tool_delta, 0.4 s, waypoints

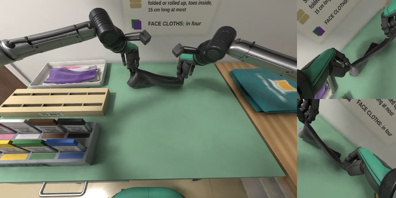R 141 335 404, -6 100 0, -15 -1 99, 0, tips 15 44 123, 20 57 126, 3 56 125, -12 50 122, -28 52 109. L -63 305 426, 4 100 0, -26 1 -97, 0, tips 15 -43 122, 23 -56 125, 4 -54 124, -13 -51 122, -28 -53 110. Base. Head 0 38. Camera 1218, 0 77 64, 100 0 0

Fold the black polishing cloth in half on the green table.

R496483513500500500500t504524488i500482493m501492496r500500500l500501500 L513525505498500500500t503477488i497515494m501506497r500500500l500499500 B500499500
